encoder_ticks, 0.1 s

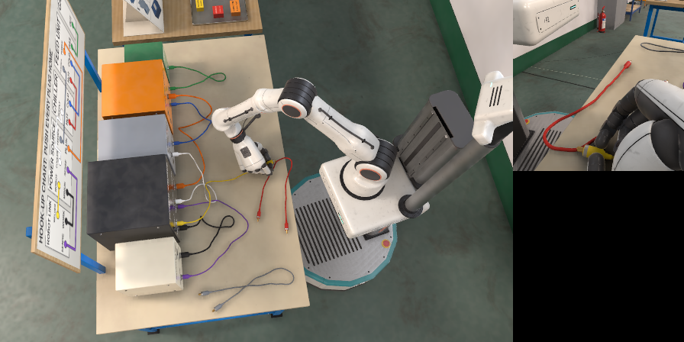R joints 43 53 94 -138 -95 84, 333 -236 3, -52 5 -85, 9 100 0, 0, tips 25 50 155, 26 80 157, 9 62 98, -14 57 88, -30 57 79. Torso joints 584. Base. Camera 666 408 1683, -15 -35 -93, -94 33 3
2535,2647,3120,473,970,2999,0,25,50,155,26,80,157,9,62,98,-14,57,88,-30,57,79,584,0,0,2048

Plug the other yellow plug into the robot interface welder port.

2535,2634,3127,476,963,3004,0,25,57,151,27,73,154,9,62,94,-14,58,84,-30,58,76,584,0,0,2048
